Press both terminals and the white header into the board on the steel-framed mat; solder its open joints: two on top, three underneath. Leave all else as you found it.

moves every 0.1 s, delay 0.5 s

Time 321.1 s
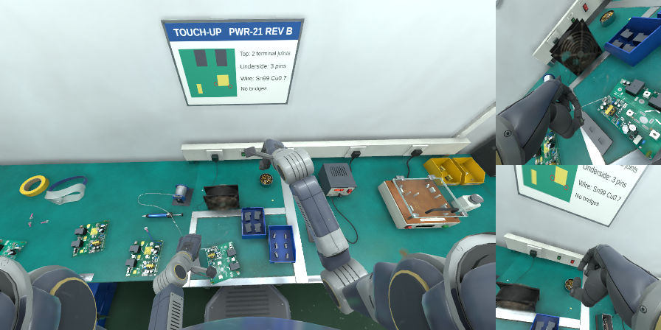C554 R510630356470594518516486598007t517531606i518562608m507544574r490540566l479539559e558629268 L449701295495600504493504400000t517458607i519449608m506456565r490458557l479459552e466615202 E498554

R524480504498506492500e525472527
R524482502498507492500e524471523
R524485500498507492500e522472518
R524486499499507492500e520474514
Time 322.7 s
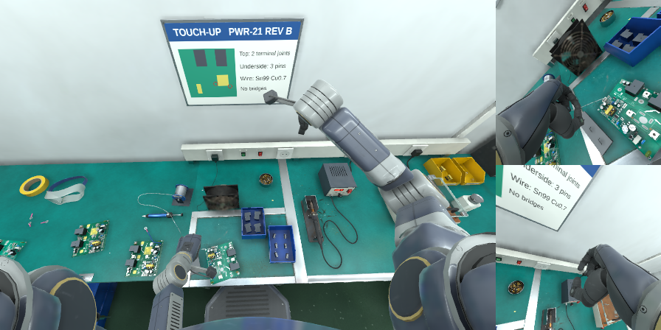C554 R541602363507599516538483591007t517531606i518562608m507544574r490540566l479539559e588595299 L449701295495600504493504400000t517458607i519449608m506456565r490458557l479459552e465615201 E498554

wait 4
L499500500 B499500500
L499500502 B498500500
L499499503 B496499500
L499499503 B495499500
L499499504 B494499500
L499500506 B493499500
L498500508 B492499500
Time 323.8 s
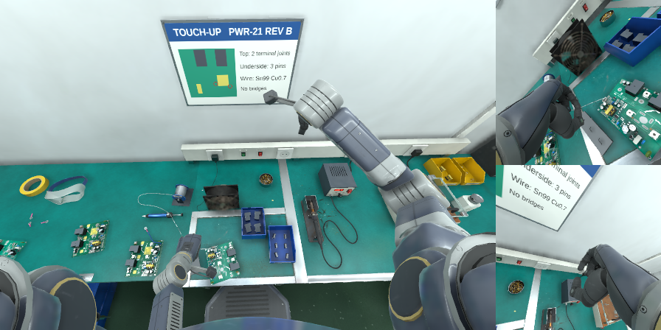C554 R541602363507599516538483591007t517531606i518562608m507544574r490540566l479539559e588595299 L448701295495600504493504400000t517458607i519449608m506456565r490458557l479459552e465615202 E498554

L497500508 B492499500
L497500508 B491499500
L498499510 B490498500
L498499511 B488498500
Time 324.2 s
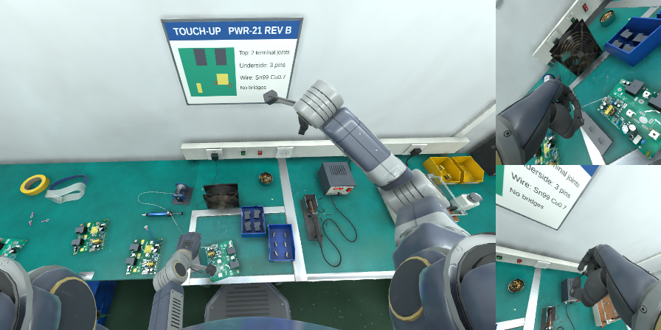C554 R541602363507599516538483591007t517531606i518562608m507544574r490540566l479539559e588595299 L448701298495600504493504400000t517458607i519449608m506456565r490458557l479459552e466616203 E498554

L497499511 B488498500
L498500511 B487498500
L497500512 B487498500
L496500513 B486498500
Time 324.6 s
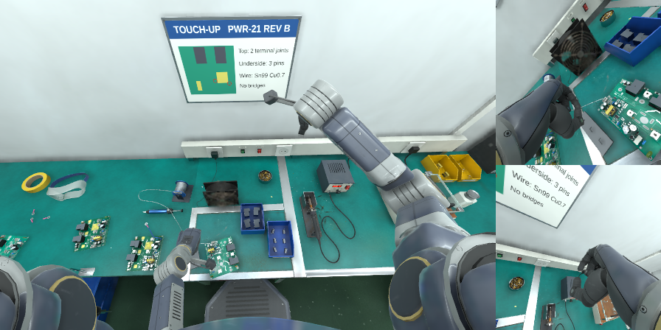C554 R541602363507599516538483591007t517531606i518562608m507544574r490540566l479539559e588595299 L447701302495600504493503400000t517458607i519449608m506456565r490458557l479459552e466619206 E498554

L496499514 B485498500
L497499514 B484498500
L497499515 B484498500
L497499515 B484497500
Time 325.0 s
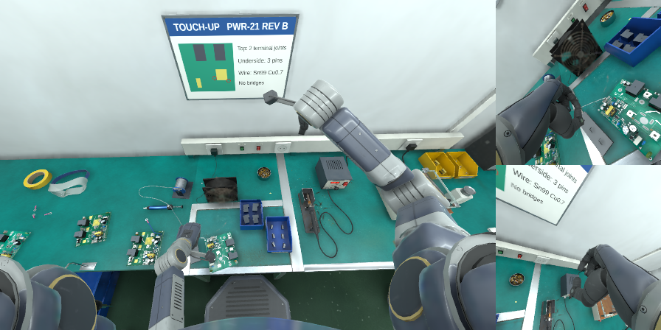C554 R541602363507599516538483591007t517531606i518562608m507544574r490540566l479539559e588595299 L447701307495600504493504400000t517458607i519449608m506456565r490458557l479459552e465621211 E498554

L496500515 B484497500
L497500516 B484497500
L497500516 B483498500
L496499516 B483498500
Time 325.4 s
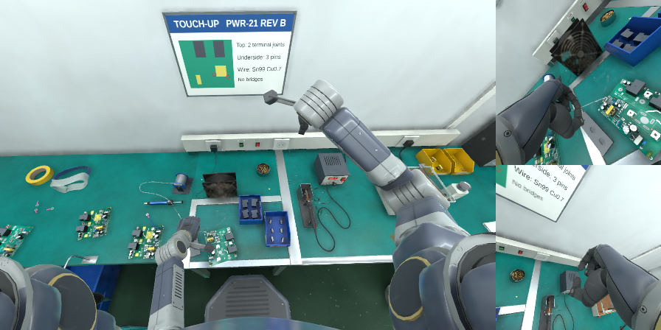C554 R541602363507599516538483591007t517531606i518562608m507544574r490540566l479539559e588595299 L445701313495600504493503400000t517458607i519449608m506456565r490458557l479459552e463624215 E498554

L496499515 B483498500
L496499515 B484497499
L497500516 B484497499
L497500516 B484497500
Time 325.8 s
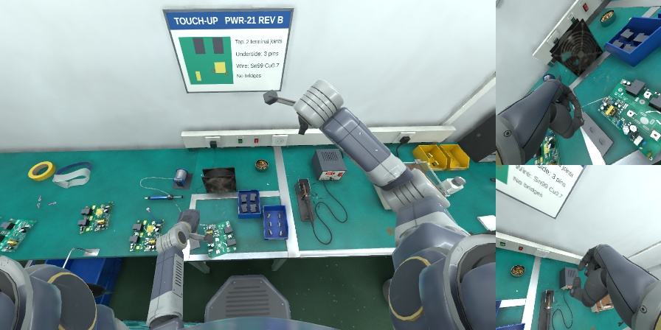C554 R541602363507599516538483591007t517531606i518562608m507544574r490540566l479539559e588595298 L444701321495600504493504400000t517458607i519449608m506456565r490458557l479459552e459627221 E498554

L497499516 B483498501
L496499515 B484498500
L496499513 B485498500
L497499513 B485498500
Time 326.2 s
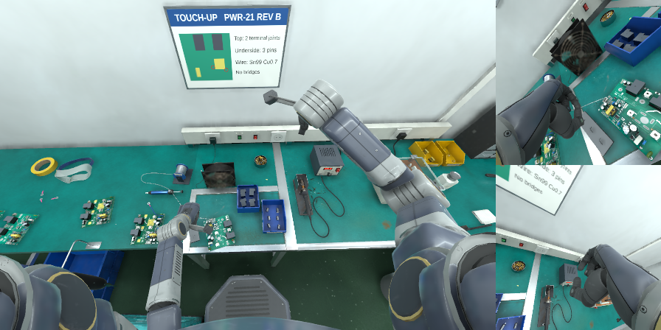C554 R541602363507599516538483591007t517531606i518562608m507544574r490540566l479539559e589595299 L443701328495600504493504400000t517458607i519449608m506456565r490458557l479459552e455630227 E498554

L497500514 B485498500
L497500513 B486498500
L498499512 B488498500
L498499511 B488498500
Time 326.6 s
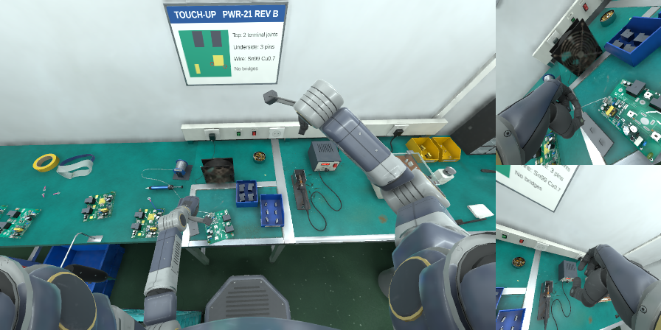C554 R541602363507599516538483591007t517531606i518562608m507544574r490540566l479539559e588595299 L441701335495600504493504400000t517458607i519449608m506456565r490458557l479459552e450631232 E498554

L497499511 B488498500
L498500509 B489498500
L498499508 B491498500
L498499508 B492499500
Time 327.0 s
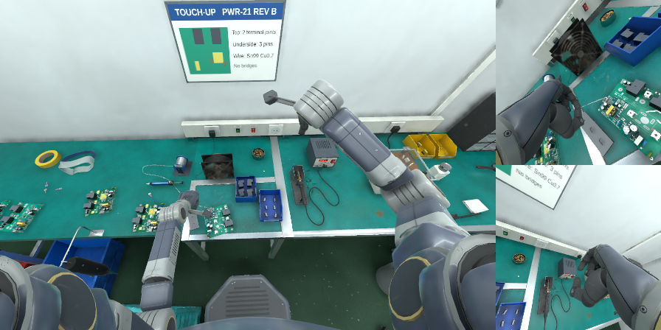C554 R541602363507599516538483591007t517531606i518562608m507544574r490540566l479539559e588595299 L440701342495600504493504400000t517458607i519449608m506456565r490458557l479459552e445632239 E498554

L499500507 B492499500
L499500506 B493499500
L498499504 B494499500
L498499504 B495499500
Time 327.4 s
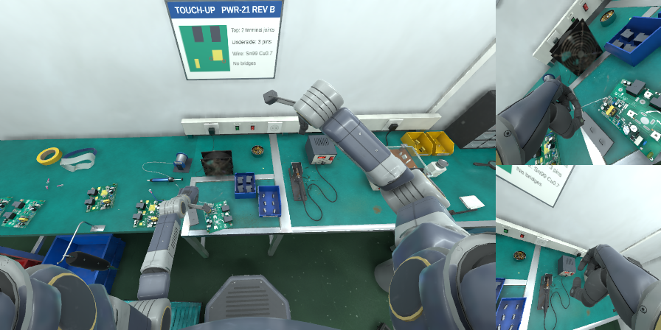C554 R541602363507599516538483591007t517531606i518562608m507544574r490540566l479539559e588595299 L439701346495600504493504400000t517458607i519449608m506456565r490458557l479459552e442632243 E498554

L499500503 B496500500
hold
L500499501 B499500499
hold
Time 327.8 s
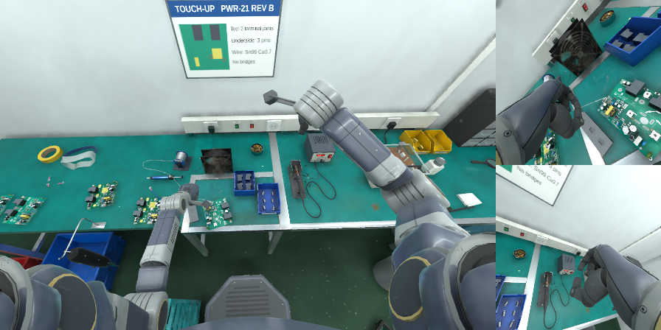C554 R541602363507599516538483591007t517531606i518562608m507544574r490540566l479539559e588595299 L439701349495600504493504400000t517458607i519449608m506456565r490458557l479459552e440632246 E498554

hold
L500499498
hold
hold
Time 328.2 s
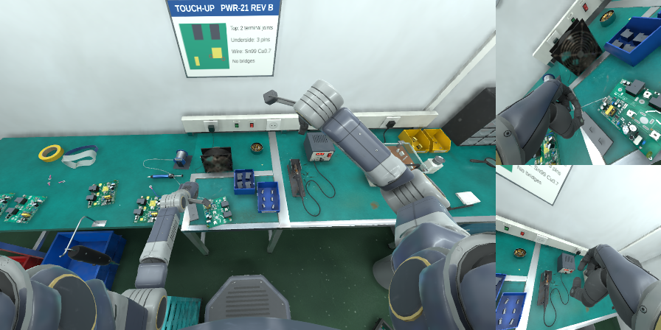C554 R541602363507599516538483591007t517531606i518562608m507544574r490540566l479539559e588595299 L438701351495600504493504400000t517458607i519449608m506456565r490458557l479459552e439632248 E498554

hold
hold
hold
Le494499501
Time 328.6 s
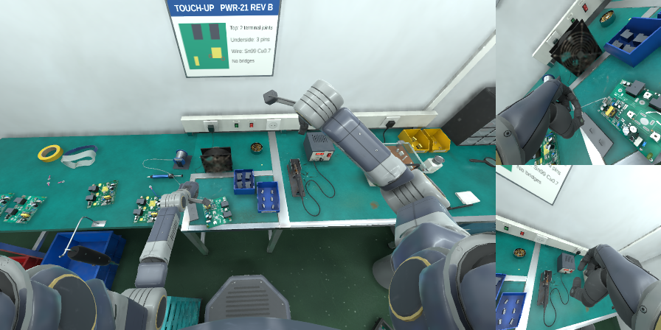C554 R541602363507599516538483591007t517531606i518562608m507544574r490540566l479539559e588595299 L438701351495600504493504400000t517458607i519449608m506456565r490458557l479459552e439632247 E498554

hold
Le489499501
Le486499502
Le485498502
Le485497502
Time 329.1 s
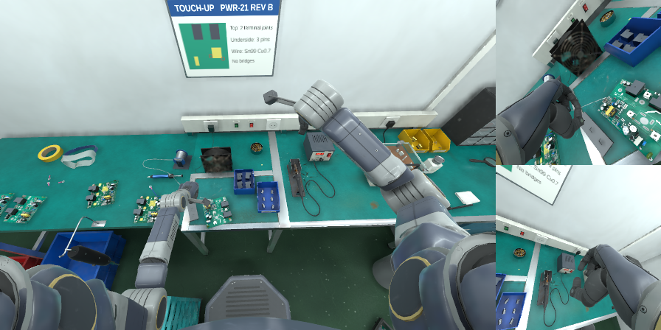C554 R541602363507599516538483591007t517531606i518562608m507544574r490540566l479539559e588595299 L439701351495600504493504400000t517458607i519449608m506456565r490458557l479459552e438632247 E498554

Le483497503
Le481496504
Le478495505
Le476493507
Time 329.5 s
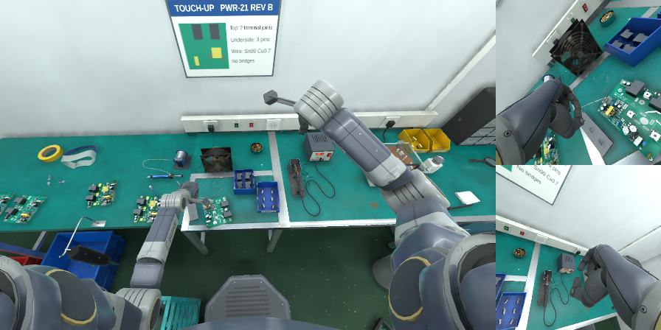C554 R541602363507599516538483591007t517531606i518562608m507544574r490540566l479539559e588595299 L438701351495600504493504400000t517458607i519449608m506456565r490458557l479459552e435631247 E498554

Le475492508
Le474490510
Le474489512
Le475487513
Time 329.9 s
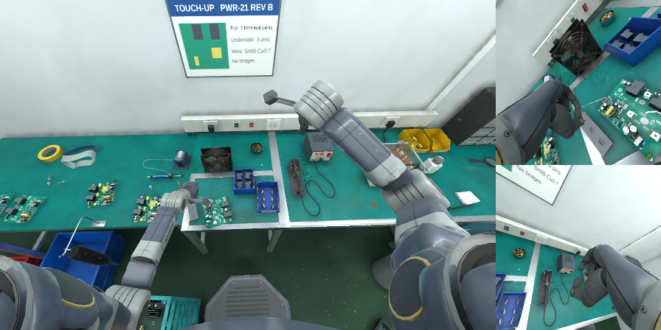C554 R541602363507599516538483591007t517531606i518562608m507544574r490540566l479539559e588595299 L438701351495600504493504400000t517458607i519449608m506456565r490458557l479459552e426630249 E498554

Le478488514
hold
hold
hold
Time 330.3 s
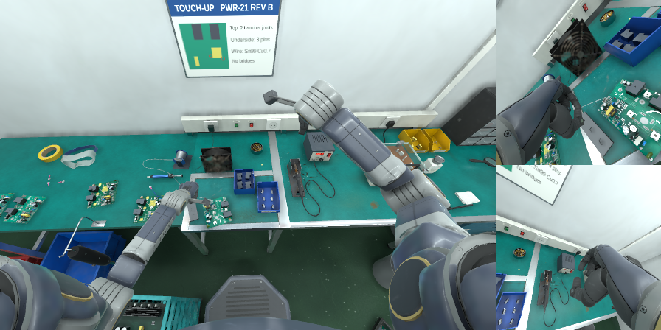C554 R541602363507599516538483591007t517531606i518562608m507544574r490540566l479539559e588595299 L438701351495600504493504400000t517458607i519449608m506456565r490458557l479459552e415626252 E498554

hold
hold
R500501499
R500503499e500504500 Le497501502
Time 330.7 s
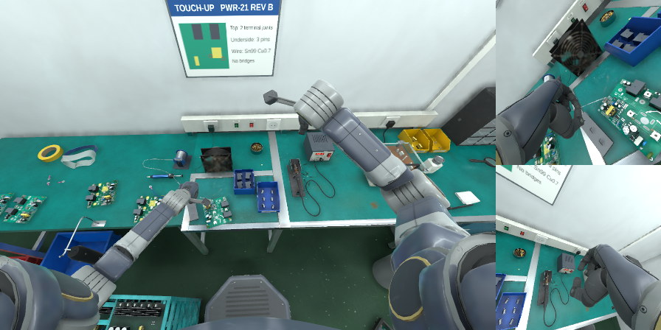C554 R541602362507599516538483591007t517531606i518562608m507544574r490540566l479539559e588595299 L439701351495600504493504400000t517458607i519449608m506456565r490458557l479459552e410623255 E498554

R500505499e500506500 Le496504501
R500506498e500507501 Le496506500
R500507498e500508501 L500498499e496506500
R500509499e500509500 Le496507500
R500510499e500511500 Le496509500
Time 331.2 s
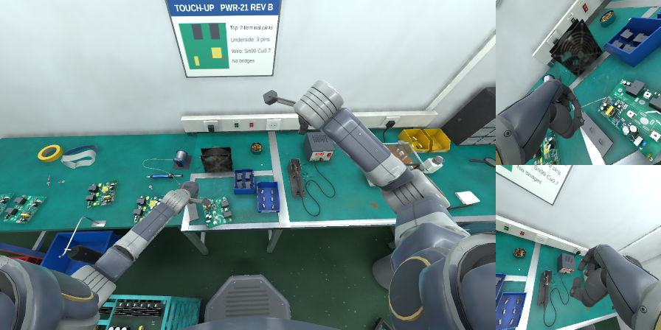C554 R541602363507599516538483591007t517531606i518562608m507544574r490540566l479539559e588595299 L439700351495600504493504400000t517458607i519449608m506456565r490458557l479459552e409622255 E498554

R501512499e500513500 Le495510500
R500513499e500514500 Le495511500
R500514499e500515501 Le495512500
R500515498e500516501 Le494513500
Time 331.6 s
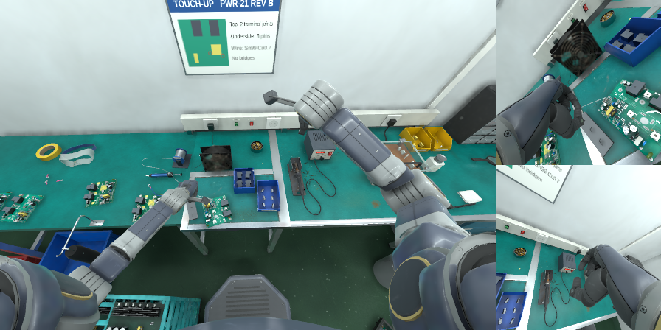C554 R541602362507599516538483591007t517531606i518562608m507544574r490540566l479539559e588595299 L438696351495600504493504400000t517458607i519449608m506456565r490458557l479459552e408622254 E498554

R500516498e500517501 Le494514501
R500517499e500518500 Le494514501
R500519499e500519500 Le494515501
R500520499e500520500 Le493515502
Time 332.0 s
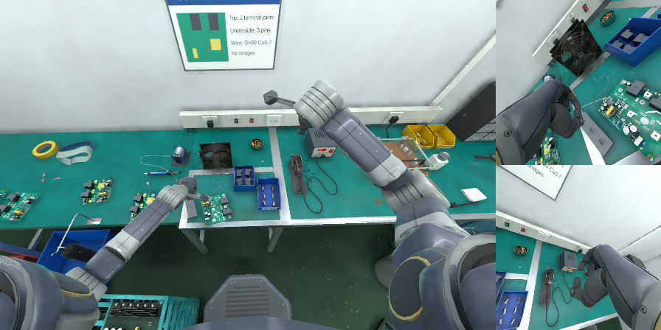C554 R541602363507599516538483591007t517531606i518562608m507544574r490540566l479539559e588595299 L438690351495600504493504400000t517458607i519449608m506456565r490458557l479459552e406621254 E498554

R501520499e500521500 Le493515502
R501520499e500521500 Le494516502
R500521499e500521500 Le494516503
R500522498e500522500 Le494516503
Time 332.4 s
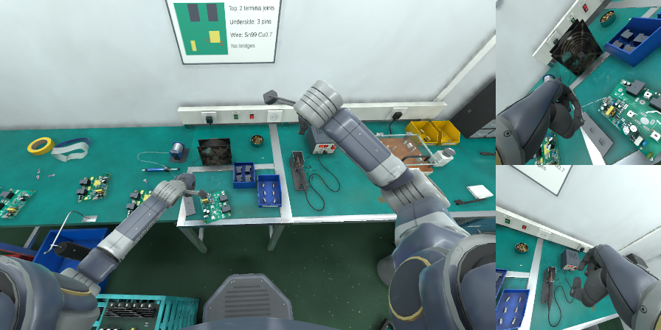C554 R541602363507599516538483591007t517531606i518562608m507544574r490540566l479539559e588595299 L438682351495600504493504400000t517458607i519449608m506456565r490458557l479459552e403619253 E498554

R500522498e500522499 Le494516504
R500522499e500522499 Le494515504
R500522499e499522499 Le494515505
R500522499e500522499 Le495515505
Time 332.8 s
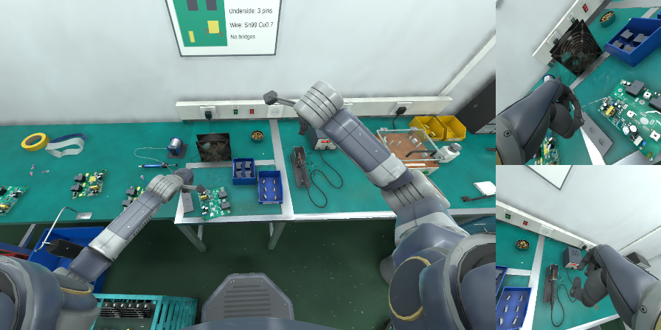C554 R541603363507599516538483591007t517531606i518562608m507544574r490540566l479539559e588594299 L438674351495600504493504400000t517458607i519449608m506456565r490458557l479459552e401616254 E498554

R500520499e500520500 Le495515505
R501519499e500519501 Le495514506
R501519499e500520501 Le495514506
R500519499e500520501 Le495514507
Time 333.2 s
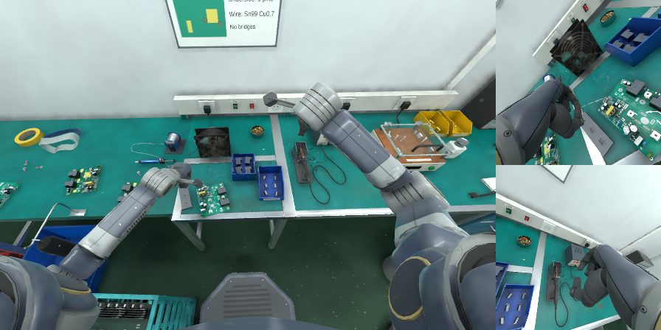C554 R541604363507599516538483591007t517531606i518562608m507544574r490540566l479539559e588596298 L438664351495600504493504400000t517458607i519449608m506456565r490458557l479459552e398615255 E498554

R500519499e499520501 Le495514507
R500519499e499520501 Le495514507
R500519499e500520501 Le495514508
R500519498e500520501 Le495514508
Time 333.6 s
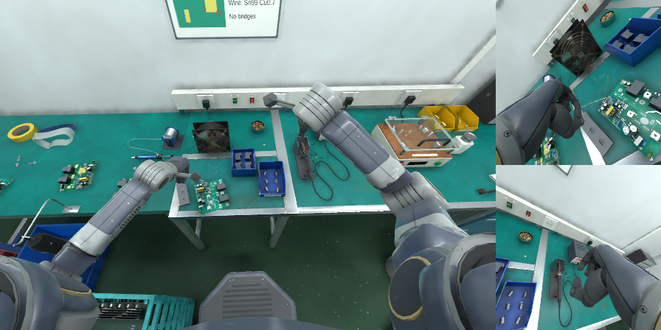C554 R541604363507599516538483591007t517531606i518562608m507544574r490540566l479539559e589596298 L438655351495600504493504400000t517458607i519449608m506456565r490458557l479459552e396613257 E498554

R500518498e500520501 Le495513508
R500517499e500519501 Le495512509
R500516499e500518502 L500500499e495512509
R501515499e500516502 Le496511508
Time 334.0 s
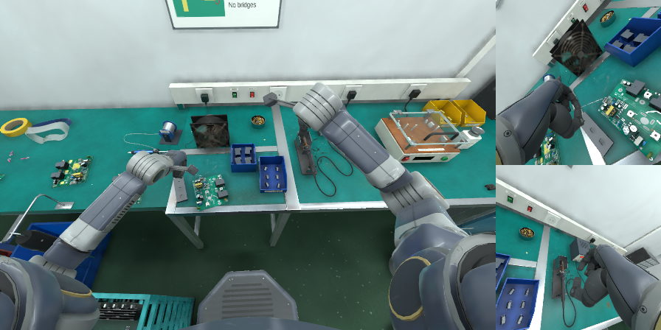C554 R541604363507599516538483591007t517531606i518562608m507544574r490540566l479539559e588596298 L438646351495600504493504400000t517458607i519449608m506456565r490458557l479459552e393610260 E498554

R501513499e500515501 Le497509507
R501512499e499513500 Le497507506
R500512499e499512500 Le498506506
R500510499e500510500 Le498506505
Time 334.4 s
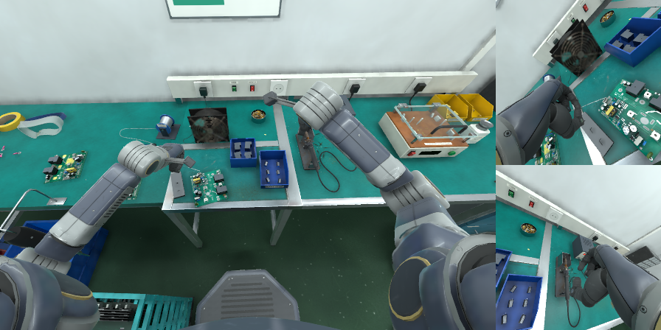C554 R541603363507599516538483591007t517531606i518562608m507544574r490540566l479539559e588595299 L439638351495600504493504400000t517458607i519449608m506456565r490458557l479459552e392606262 E498554

R500508499e500509500 Le499505505
R500507499e500507500 Le499504504
R500506499e500506500
R500504499e500504500
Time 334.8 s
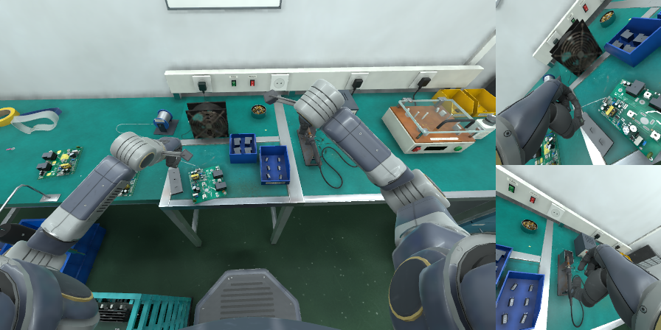C554 R541602363507599516538483591007t517531606i518562608m507544574r490540566l479539559e588595299 L438631351495600504493504400000t517458607i519449608m506456565r490458557l479459552e390604265 E498554

R501502499e500503500
hold
hold
L500500499
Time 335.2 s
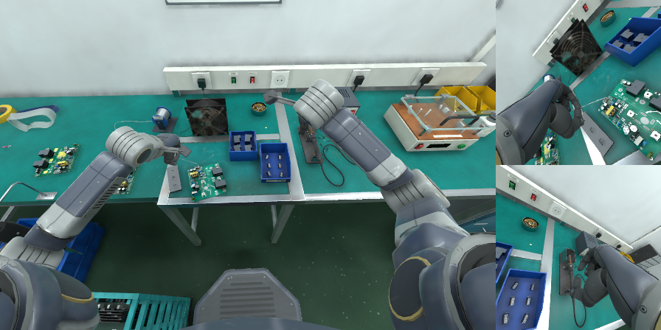C554 R541602363507599516538483591007t517531606i518562608m507544574r490540566l479539559e588595299 L438628351495600504493504400000t517458607i519449608m506456565r490458557l479459552e389603267 E498554

Rt500499502i499502503m500500501
Rt501492510i498511512m499501514r500500504l500500502
Rt501476518i499527517m498511534r499503529l501496514
Rt499466515i502536512m497541546r497530552l498512540
Rt498468507i502527504m497555535r497557549l493545546
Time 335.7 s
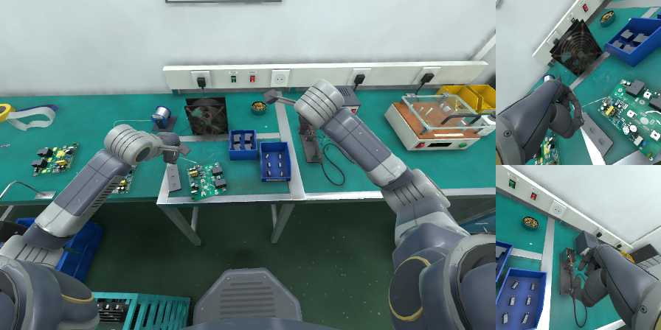C554 R541602363507599516538483591007t517531606i518562608m507544574r490540566l479539559e588595299 L438627351495600504493504400000t517458607i519449608m506456565r490458557l479459552e389602267 E498554

Rt497481500i504514499m500547516r498557525l492566525
Rt498490498i503505499m501526502r501533504l493551502
Rm501511499r500517498l499524493
Rt500501500i501499500m500501499r500506498l501501500
R502501500500502501500t500511501i500490501m500490500r500493499l502480505
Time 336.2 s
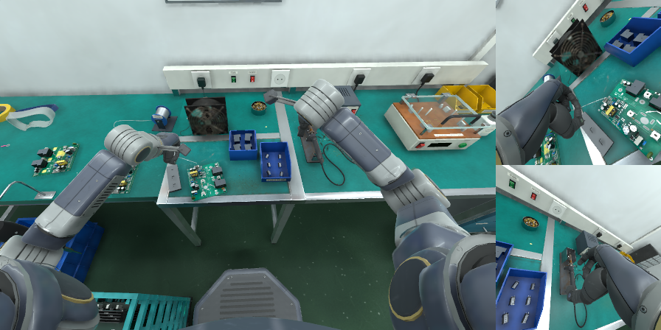C554 R541602363507599516538483591065t517503625i518597626m504568619r488554610l479541590e588595299 L438627351495600504493504400000t517458607i519449608m506456565r490458557l479459552e389602267 E498554

R505503501499504504500t500512501i500489500m500488500l501494503
R509506502498507507500t500513500i500491499m500488500r500489500l500495502
R513508504498510509500t500512500i500491499m500488500r500489500l500493501
R516510505497512510500t500513500i500488500m500488500r500489500l500485501
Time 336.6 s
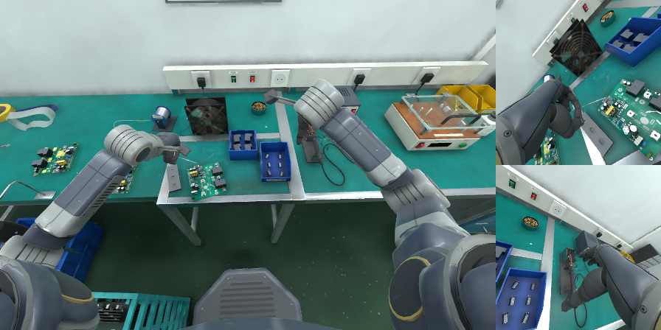C554 R541602363507599516538483591096t515488623i521604625m504605625r488604623l471602604e588595299 L438627351495600504493504400000t517458607i519449608m506456565r490458557l479459552e389602267 E498554

R516511505497513511500t500513500i500487500m500488500r500488500
R516511505497513511500t500501500i500497500m500496500r500493500l500500499
R516511505497513511500t500504500i500498500m500499500r500494500l500501500
R516511505497513511500t500502500i500496500m500496500l500499500
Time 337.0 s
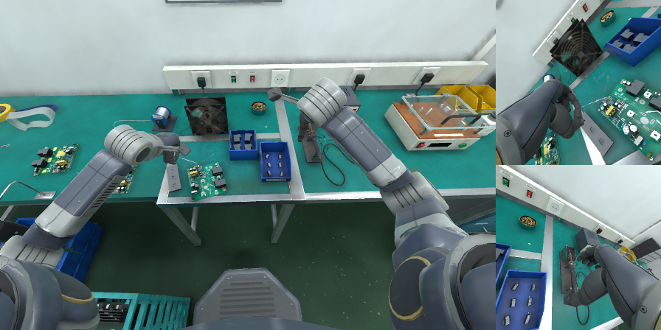C554 R544604364500599513546488588073t515503624i521591625m504591625r488592622l472591608e588598297 L438627351495600504493504400000t517458607i519449608m506456565r490458557l479459552e389602267 E498554

R516511505497513512500t500504500m500495500r500496500
R516510504497513512500t500504500i500496500m500495500l500498500e501504495
R516511504497513511500t500505500m500499500
R516511505497513511500t500502500m500499500
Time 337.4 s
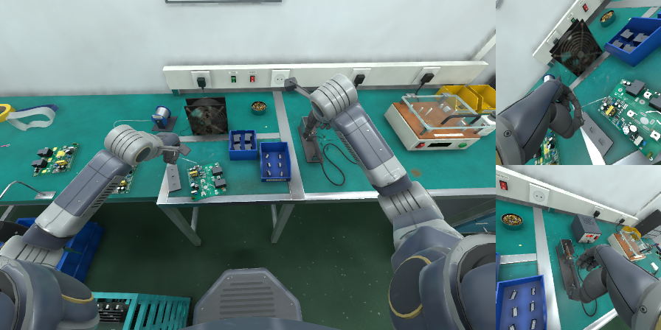C554 R550609366486599510563501577052t515513624i521580625m504580626r488580622l472579609e587602294 L438627351495600504493504400000t517458607i519449608m506456565r490458557l479459552e389602267 E498554

R516511505497512511500t500503500i500497500m500498500
R516511504497512511500t500499500i500499500m500499500
R516511504497513511500
R516511504497513511500t500499500i500501500
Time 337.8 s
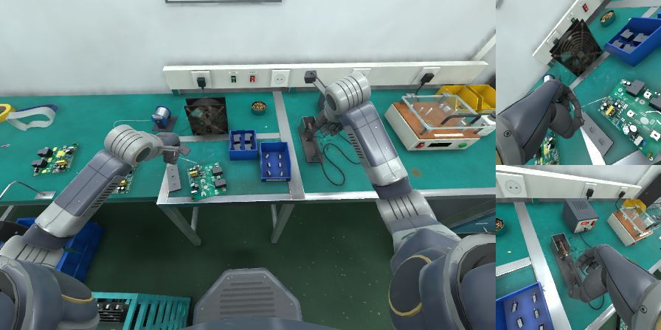C554 R557614368471595509576517563042t515518624i521575625m504575625r488575622l472577609e587605292 L438627351495600504493504400000t517458607i519449608m506456565r490458557l479459552e389602267 E498554

R515511504497513511500
R515511504497512510500
R513510503497511509500
R510508502498509508500
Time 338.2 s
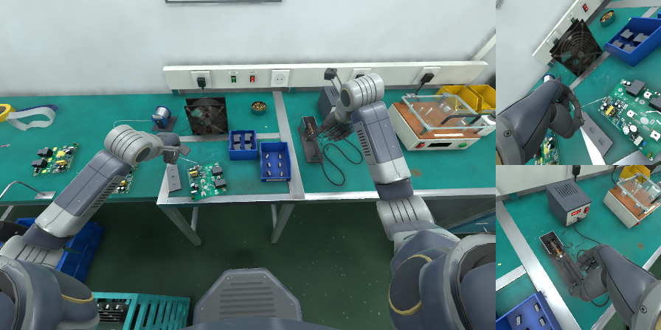C554 R563619371457589512582534546039t515520624i521573625m504574625r488575622l472577609e586607290 L438627351495600504493504400000t517458607i519449608m506456565r490458557l479459552e389602267 E498554

R508506502499507506500
R504505501499505504500
R499506501
R497505501500501500500
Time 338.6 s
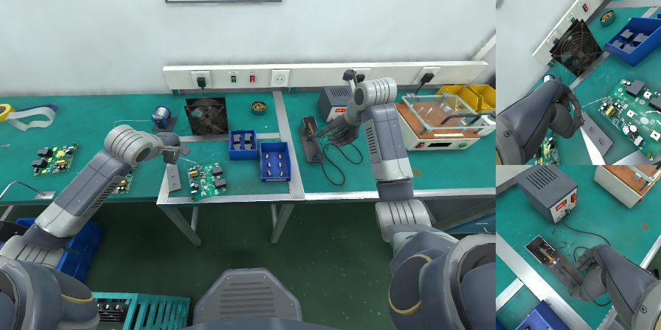C554 R569624373445582517582549529040t515519624i521574625m504574625r488575622l472577609e585608289 L438627351495600504493504400000t517458607i519449608m506456565r490458557l479459552e389602267 E498554

L500500499
hold
hold
hold
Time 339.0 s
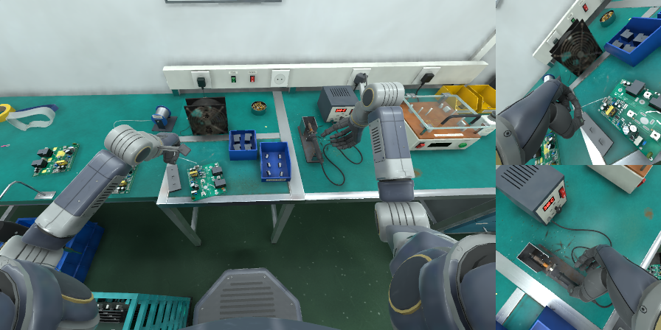C554 R572626374440577521580556520040t515519624i521574625m504574625r488575622l472577609e585609289 L438627351495600504493504400000t517458607i519449608m506456565r490458557l479459552e389602267 E498554

hold
R499500499
R494505502500501501500
R488512504
R486515504e496502501
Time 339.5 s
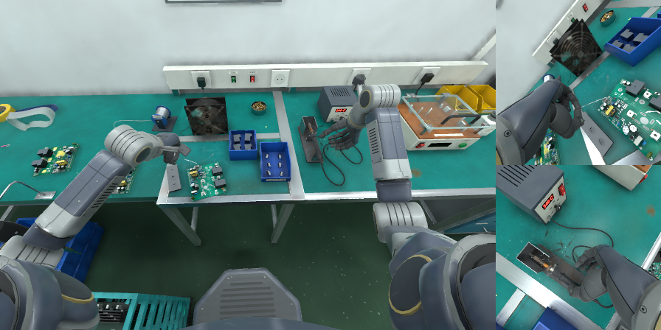C554 R571628375441578521580556519040t515519624i521574625m504574625r488575622l472577609e584609289 L438627351495600504493504400000t517458607i519449608m506456565r490458557l479459552e389602267 E498554

R487515504
R491512503
R493508501
R496504500
hold
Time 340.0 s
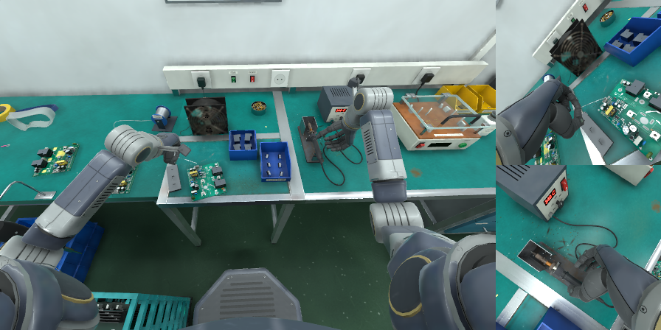C554 R567632377440577521580557519040t515519624i521574625m504574625r488575622l472577609e583610289 L438627351495600504493504400000t517458607i519449608m506456565r490458557l479459552e389602267 E498554

hold
Rt500504500i500496500m500495500r500495500l500495500
Rt500505500i500495500l500494500
Rt500505500i500495500m500495500r500495500l500494500
